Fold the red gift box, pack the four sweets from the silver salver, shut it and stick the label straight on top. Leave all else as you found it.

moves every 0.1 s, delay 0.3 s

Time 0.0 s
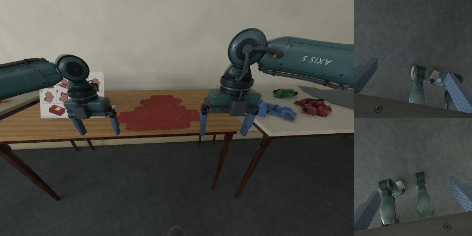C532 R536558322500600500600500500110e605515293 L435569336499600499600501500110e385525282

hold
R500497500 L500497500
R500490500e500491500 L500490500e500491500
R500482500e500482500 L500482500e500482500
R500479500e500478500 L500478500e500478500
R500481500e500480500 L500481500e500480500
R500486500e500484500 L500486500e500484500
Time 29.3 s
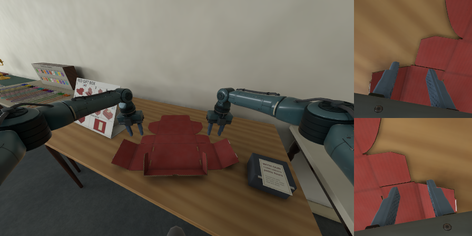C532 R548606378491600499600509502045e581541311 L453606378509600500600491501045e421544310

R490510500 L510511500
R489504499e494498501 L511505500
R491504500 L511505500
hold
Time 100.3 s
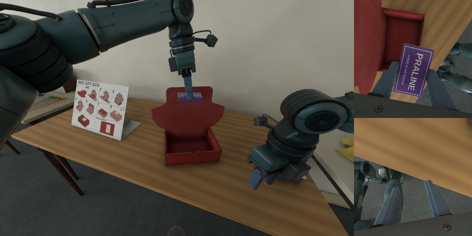C532 R558579297500600500596500526039e629521268 L513538348518598500499500400047e448504303

B498472508
B498474508
B498476507
B498478506
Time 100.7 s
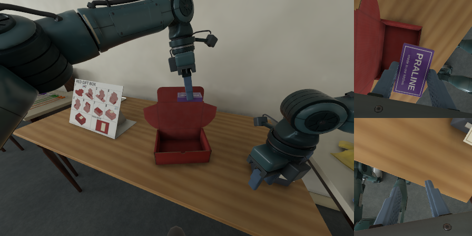C532 R558579297500600500596500526039e628521268 L513538348518598500499500400047e448504303

B499481505
B499485505
B499488504
B499491503
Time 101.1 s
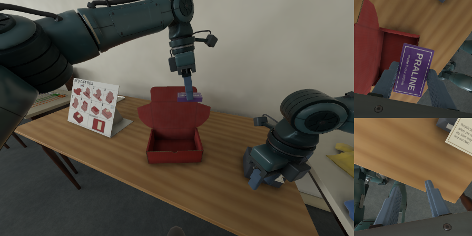C532 R558579297500600500596500526039e628521268 L513538348518598500499500400047e447504303

B500493502
hold
hold
hold
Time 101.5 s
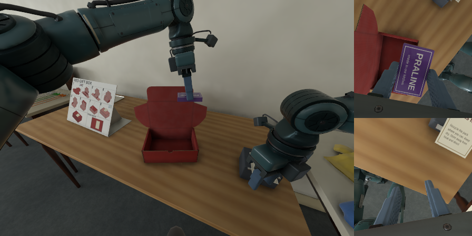C532 R558579297500600500596500526039e627521268 L513538348518598500499500400047e447504303

hold
hold
B501500500
B508503504
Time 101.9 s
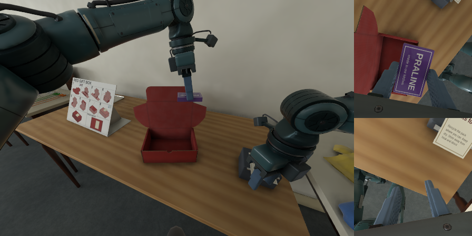C532 R558579297500600500596500526039e627521268 L513538348518598500499500400047e447504303

B518506508
B523507510
B517505508
hold
hold
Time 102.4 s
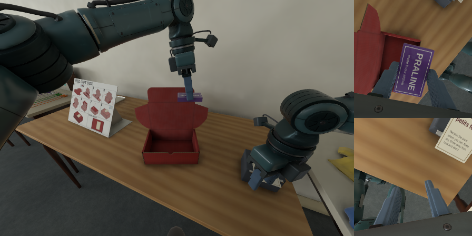C532 R558579297500600500596500526039e627521270 L513538348518598500499500400047e446504304

hold
hold
hold
hold
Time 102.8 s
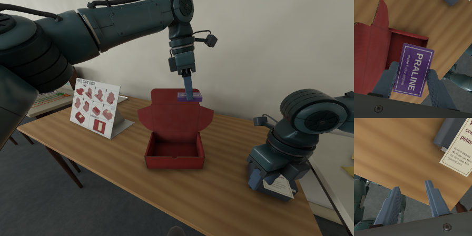C532 R558579297500600500596500526039e627521268 L513538348518598500499500400047e447504303

L500511499
L500525499
L500540499
L501552498e487518509
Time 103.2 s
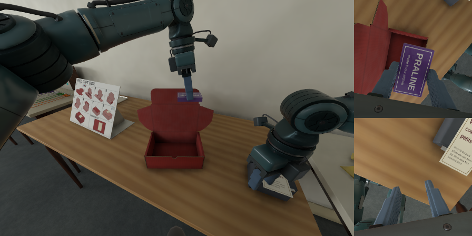C532 R558579297500600500596500526039e627521268 L513539348518598500499500400047e446505304

L501559497e488520509
L501562497e490523509
L501563498500500500500e494525509
L501561498e497526509
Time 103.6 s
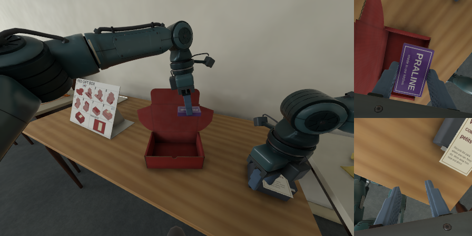C532 R558579297500600500596500526039e627521268 L514558347518598500499500400047e440513307

L501554498e499523507
L500548499
L500544500
L500541500
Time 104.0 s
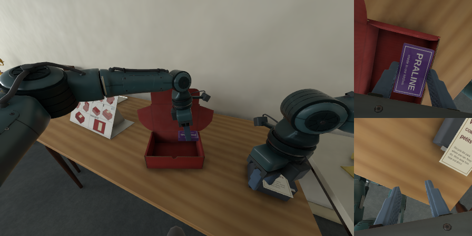C532 R558579297500600500596500526039e627521268 L514586346517598500499500400047e439524311

L500535500
L500529500e504512502
L500523500
L500517500
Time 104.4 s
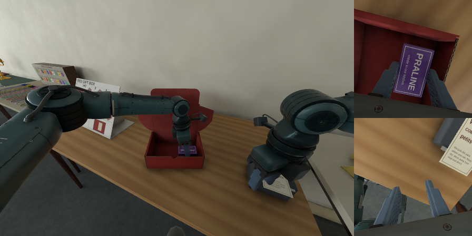C532 R558579297500600500596500526039e627521268 L514605345518598500499500400047e439534313

L500509500
L500503500500500500510
L500503500500500501509
hold
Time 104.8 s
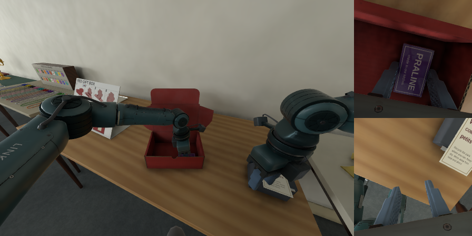C532 R558579297500600500596500526039e627521268 L514614346518598500499500400048e440537313

hold
hold
hold
L499488500
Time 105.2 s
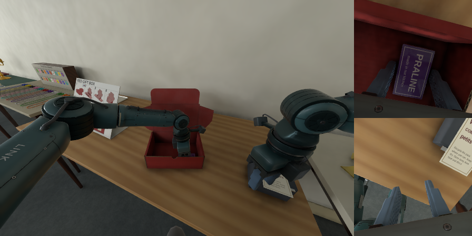C532 R558579297500600500596500526039e627521268 L514614345517599500499500400056e441537313

L500473500
L500456500
L497448499500498500529e493472495
L479454500500491499500e478471492
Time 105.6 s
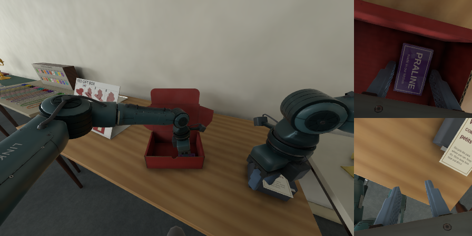C532 R558579297500600500596500526039e627521268 L514609346517599500499500400056e440534313

L459469501500482499500e461476488
L444485501500475499500e450485484
L437495501500472499500e447490480
L434500501500471499500e448493476
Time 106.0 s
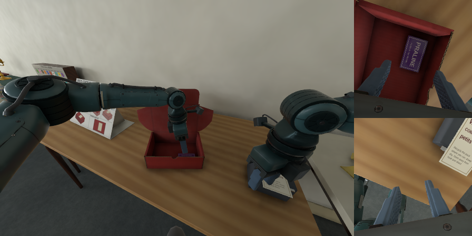C532 R558580297500600500596500526039e627521268 L505590346518598503513501401079e430523309

L434501501500471499500e452495473
L434501502500471499500e456498471
L433500503500470500500e460501470
L433500506500470500500e465503471
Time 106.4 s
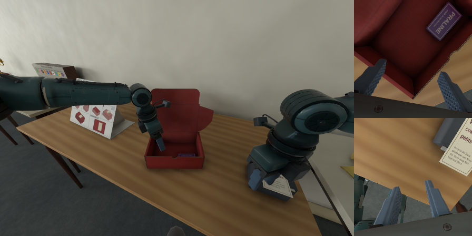C532 R558579297500600500596500526039e627521268 L476589346516598511554501416085e406519299

L434500508500471500500e470504472
L433501509500471500500e475505474
L433501510501470500500
L434500511501470500500
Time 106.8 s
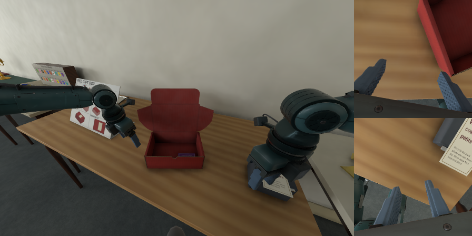C532 R558579297500600500596500526039e627521268 L447589349510598518586500449085e390521285

L434500511500470501500
L433501511501470501500
L433501510501470500500
L433501509501470500500
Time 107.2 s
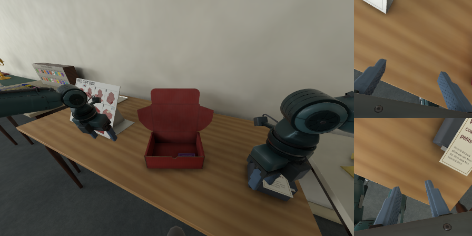C532 R558579297500600500596500526039e627521268 L418589353501598522600500492085e382524276

L434500510501471501500
L437500510501472501500
L442500508501474500500
L455500506501480500500
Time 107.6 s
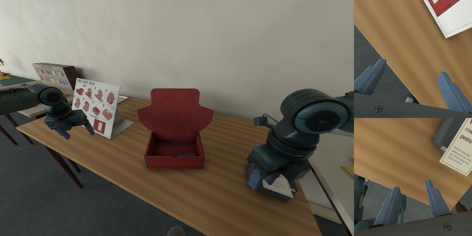C532 R558579297500600500596500526039e627521268 L391589357492597522595500532085e379527273

L470500505501486501500e505498508
L486499503500493501500
hold
L500500501500500500500
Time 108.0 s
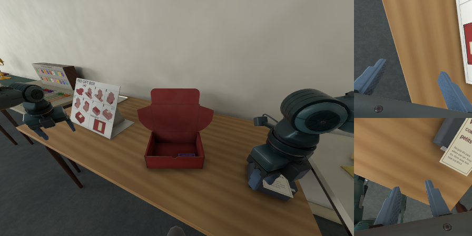C532 R558579297500600500596500526039e627521268 L367589361485597518576500565085e380529276

hold
hold
L501500500
hold
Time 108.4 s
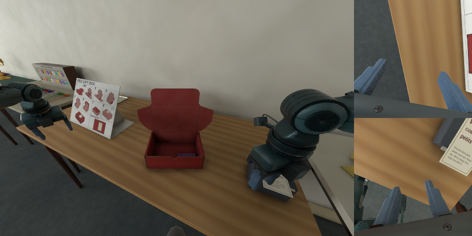C532 R558579297500600500596500526039e627521268 L366589361484597518575500566085e381529276

hold
B501502500
B502505499
B503507498
B503509498
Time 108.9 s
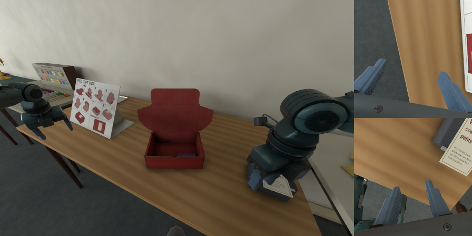C532 R558579297500600500596500526039e627521268 L366589361484597518575500566085e380529276

B504511498
B505514498
B506516497
B507518497
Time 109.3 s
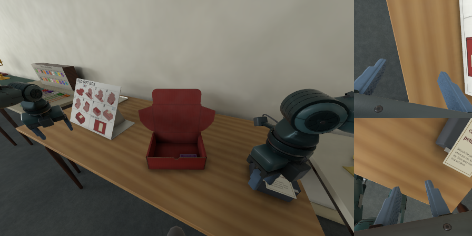C532 R558579297500600500596500526039e626521268 L366589361484597518575500566085e380529277

B508519496
B509521496
B509524495
B510526495
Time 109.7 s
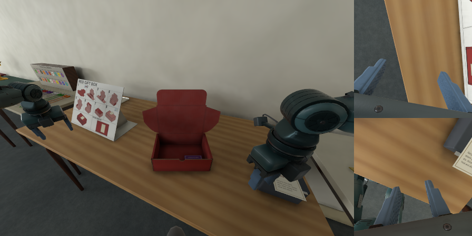C532 R558579297500600500596500526039e626521268 L366589361484597518575500566085e379529277

B511527495
B511528495
B512530494
B513532494
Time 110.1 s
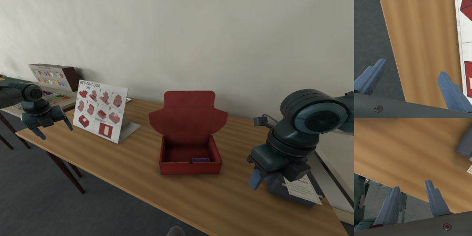C532 R558579297500600500596500526039e626521269 L366589361484597518575500566085e379529277

B513533494
B513534493
B514535493
B514536493
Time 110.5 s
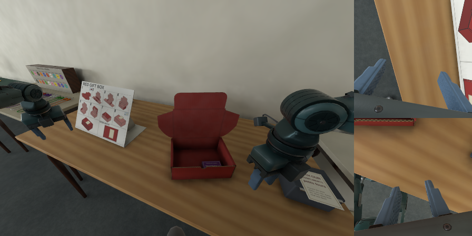C532 R558579297500600500596500526039e625521268 L366589361484597518575500566085e379529277

B515537493
B515538493
B515539493
B515539492
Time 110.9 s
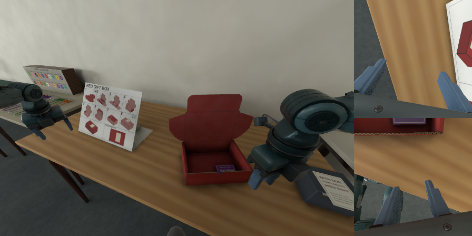C532 R558579297500600500596500526039e625521268 L366589361484597518575500566085e379529277

B516539492
B516539493
B516540493
B515540492
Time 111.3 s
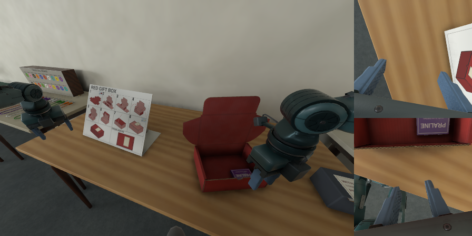C532 R558579297500600500596500526039e625521269 L366589361484597518575500566085e379529278

B515539492
B515538493
B516538493
B515538493
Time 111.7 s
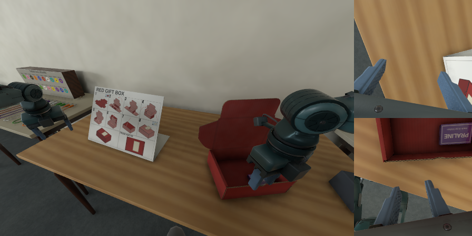C532 R558579297500600500596500526039e627521268 L366589361484597518575500566085e381529276

B515537493
B514536493
B514535493
B513534493
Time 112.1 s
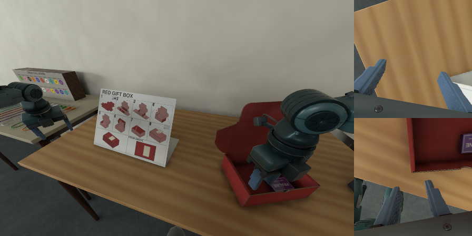C532 R558579297500600500596500526039e627521268 L366589361484597518575500566085e381529276

B513533494
B513532494
B512530494
B511528494
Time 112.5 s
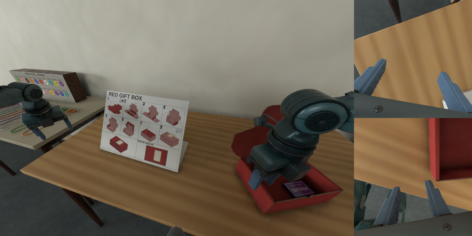C532 R558579297500600500596500526039e625521268 L366589361484597518575500566085e379529277

B510527495
B510525496
B509523496
B509521496
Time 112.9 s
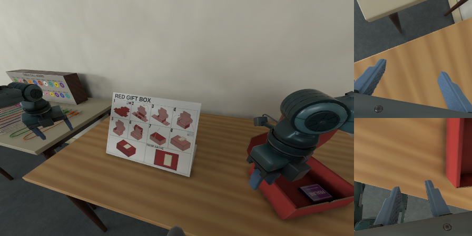C532 R558579297500600500596500526039e626521268 L366589361484597518575500566085e379529277

B508520496
B507518496
B506515497
B505513498
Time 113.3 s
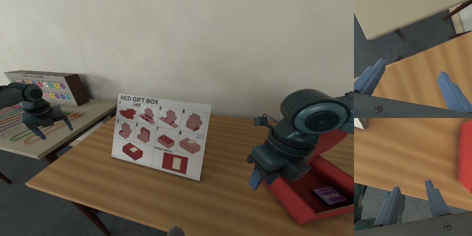C532 R558579297500600500596500526039e626521268 L366589361484597518575500566085e380529277

B504511498
B503508498
B502506499
B502504499
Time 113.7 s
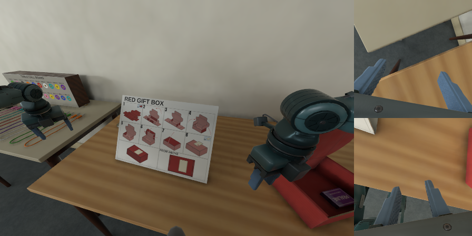C532 R558579297500600500596500526039e627521268 L366589361484597518575500566085e380529277

hold
B500502497
B499505492
B499510485
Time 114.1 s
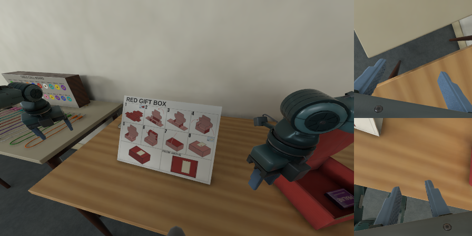C532 R558579297500600500596500526039e627521268 L366589361484597518575500566085e381529276

B499514479
B498518472
B498522466
B498526461
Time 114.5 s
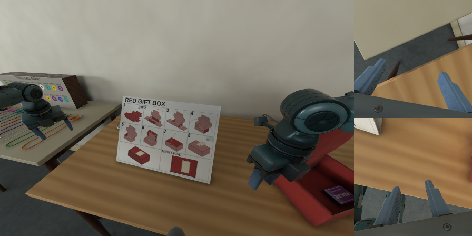C532 R558579297500600500596500526039e627521267 L366589361484597518575500566085e380529277

B498529456
B498531452
B498533448
B499534445
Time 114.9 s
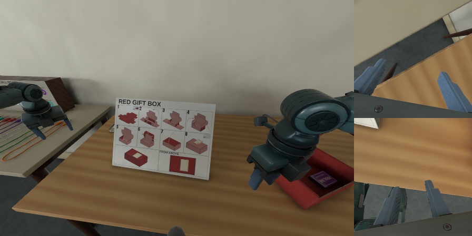C532 R558579297500600500596500526039e626521265 L366589361484597518575500566085e380529278

B499536443
B498537442
B497537442
B498537442
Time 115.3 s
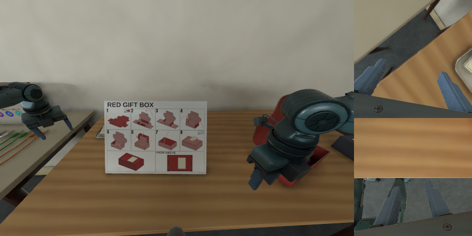C532 R558579297500600500596500526039e626521265 L366589361484597518575500566085e380529279

L500500500 B498537443
B498535445
B498533448
B498531451
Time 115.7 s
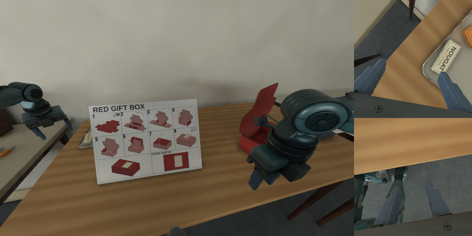C532 R558579297500600500596500526039e626521265 L366589361484597518575500566085e380529279

B498529455
B499525460
B499522466
B498518471
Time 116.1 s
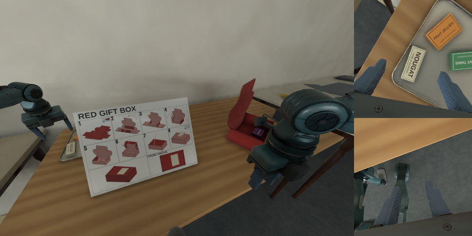C532 R558579297500600500596500526039e626521266 L366589361484597518575500566085e380529278

B498514477
B499510484
B500506491
hold
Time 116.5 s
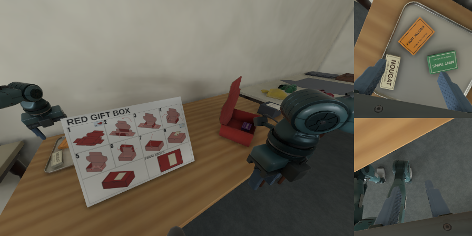C532 R558579297500600500596500526039e627521267 L366589361484597518575500566085e381529277

hold
L498505495500499500500
L495510490e492510490
L493512488500499500500
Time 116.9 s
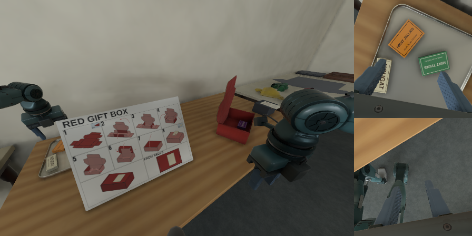C532 R558579297500600500596500526039e627521268 L366589361484597518575500566085e381529276

L494510489500498500500
L497505493
hold
L499500500
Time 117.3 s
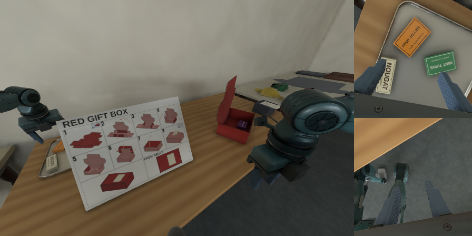C532 R558579297500600500596500526039e627521268 L364593357484597518574500568085e377532272

hold
L499501501501501500496
L495503506502507501500
L489506512504515503500
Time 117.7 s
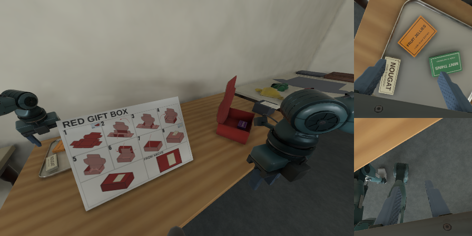C532 R558579297500600500596500526039e627521268 L364594356483597517573500568085e377532271

L482510519508523505496
L478512522509528505500
L481510519508524504496
L487507515506517504500
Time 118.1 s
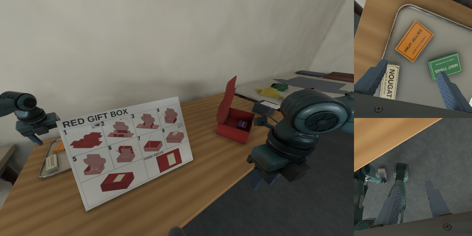C532 R558579297500600500596500526039e627521268 L360596360484596525583499555078e377535272

L493503508503509502496
L498501502501503501500
hold
hold
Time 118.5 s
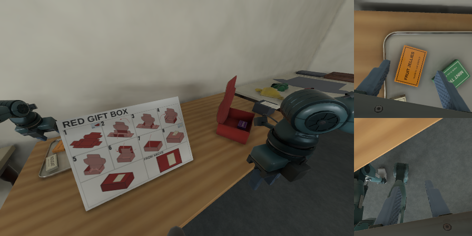C532 R558579297500600500596500526039e627521268 L353600367489592539596500527070e378539274

L501505501
L501512503
L501519503
L501523501500500500496
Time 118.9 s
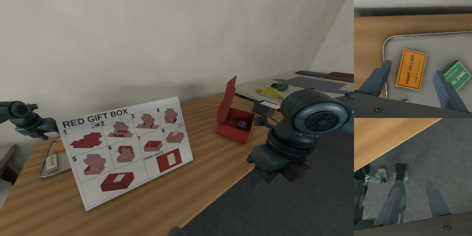C532 R558579297500600500596500526039e627521268 L353600367489591539597501526069e378539274

L500522500e503504504
L500518500500500500497
L500510500
hold
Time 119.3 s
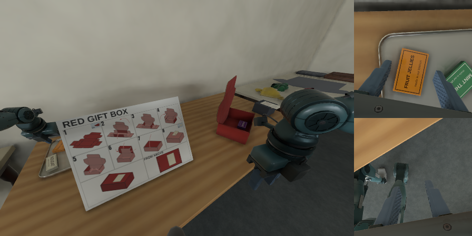C532 R558579297500600500596500526039e627521268 L353609368489591539597500526065e379542276

L500500500
L500500500500500500496
hold
L500500500500500500496
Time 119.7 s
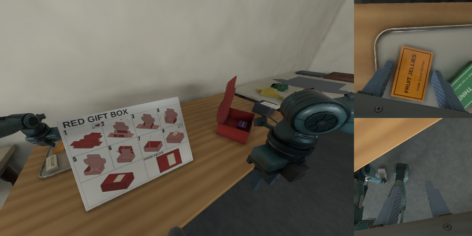C532 R558580297500600500596500526039e627521268 L353613368489591539597501526063e379543277

hold
L500500500500500500496
hold
L500500500500500500496
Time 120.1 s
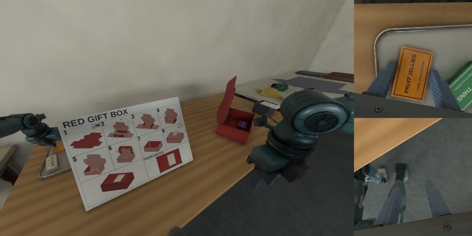C532 R558580297500600500596500526039e627521268 L353613368489591539597501526055e379543277

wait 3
L500499500500500500506
L500497500
L500493500
L500487500
